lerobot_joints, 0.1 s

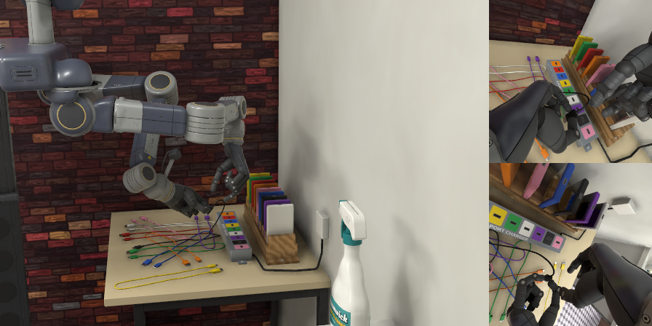R joints 17 84 -92 72 80 -105 77, 467 -112 189, -65 -1 -76, 66 -51 -55, 17, tips 15 24 125, 15 69 126, 6 44 75, -10 40 66, -21 39 59. L joints -26 85 -130 85 48 -93 -139, 442 -93 130, 72 -40 -57, -37 -91 18, 5, tips 18 -32 107, 18 -59 108, 6 -45 63, -10 -43 56, -22 -42 50. Torso joints 643. Base. Camera -71 -1752 739, 34 91 -26, 94 -35 -1
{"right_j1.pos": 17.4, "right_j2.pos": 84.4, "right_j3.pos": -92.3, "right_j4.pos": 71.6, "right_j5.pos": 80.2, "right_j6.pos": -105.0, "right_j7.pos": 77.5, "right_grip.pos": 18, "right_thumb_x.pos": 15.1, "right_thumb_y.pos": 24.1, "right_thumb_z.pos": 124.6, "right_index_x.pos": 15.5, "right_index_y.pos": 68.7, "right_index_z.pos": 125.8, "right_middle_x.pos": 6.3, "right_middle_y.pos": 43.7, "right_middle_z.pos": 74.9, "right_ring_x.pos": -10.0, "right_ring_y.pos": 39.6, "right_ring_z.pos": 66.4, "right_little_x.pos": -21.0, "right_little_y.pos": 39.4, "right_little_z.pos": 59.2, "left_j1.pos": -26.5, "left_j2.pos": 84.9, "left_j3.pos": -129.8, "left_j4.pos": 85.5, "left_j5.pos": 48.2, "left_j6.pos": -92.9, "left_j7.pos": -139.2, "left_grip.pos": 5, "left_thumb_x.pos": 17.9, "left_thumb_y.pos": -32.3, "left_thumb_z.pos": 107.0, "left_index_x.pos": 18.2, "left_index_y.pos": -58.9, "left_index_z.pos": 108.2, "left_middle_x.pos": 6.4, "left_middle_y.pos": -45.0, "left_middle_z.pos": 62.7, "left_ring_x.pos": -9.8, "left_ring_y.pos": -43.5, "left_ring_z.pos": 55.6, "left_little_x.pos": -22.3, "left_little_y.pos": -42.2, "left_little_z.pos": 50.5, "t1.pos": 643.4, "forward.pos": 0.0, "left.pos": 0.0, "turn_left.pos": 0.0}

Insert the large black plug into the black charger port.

{"right_j1.pos": 17.4, "right_j2.pos": 84.4, "right_j3.pos": -92.3, "right_j4.pos": 71.6, "right_j5.pos": 80.2, "right_j6.pos": -105.0, "right_j7.pos": 77.4, "right_grip.pos": 18, "right_thumb_x.pos": 15.2, "right_thumb_y.pos": 24.0, "right_thumb_z.pos": 124.6, "right_index_x.pos": 15.3, "right_index_y.pos": 68.9, "right_index_z.pos": 125.8, "right_middle_x.pos": 6.3, "right_middle_y.pos": 43.7, "right_middle_z.pos": 74.8, "right_ring_x.pos": -10.2, "right_ring_y.pos": 39.8, "right_ring_z.pos": 66.1, "right_little_x.pos": -20.6, "right_little_y.pos": 39.4, "right_little_z.pos": 59.1, "left_j1.pos": -26.6, "left_j2.pos": 84.7, "left_j3.pos": -130.0, "left_j4.pos": 85.1, "left_j5.pos": 47.9, "left_j6.pos": -93.0, "left_j7.pos": -138.9, "left_grip.pos": 0, "left_thumb_x.pos": 18.7, "left_thumb_y.pos": -39.2, "left_thumb_z.pos": 103.2, "left_index_x.pos": 20.2, "left_index_y.pos": -51.3, "left_index_z.pos": 104.3, "left_middle_x.pos": 6.3, "left_middle_y.pos": -45.0, "left_middle_z.pos": 62.6, "left_ring_x.pos": -9.9, "left_ring_y.pos": -43.7, "left_ring_z.pos": 55.5, "left_little_x.pos": -22.0, "left_little_y.pos": -42.2, "left_little_z.pos": 50.4, "t1.pos": 643.4, "forward.pos": -0.2, "left.pos": -0.1, "turn_left.pos": 0.0}
